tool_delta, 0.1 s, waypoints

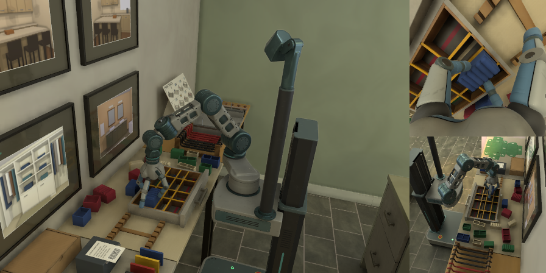R -173 875 1293, 1 100 0, -96 1 27, 47, tips 0 -33 157, 115 0 145, 0 33 157, -115 0 145. Base. Camera 1749, 3 41 91, 100 -7 0

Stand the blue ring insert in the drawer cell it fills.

R500500526499501499485t500502500i500500500m500497499r500500500 B500500500
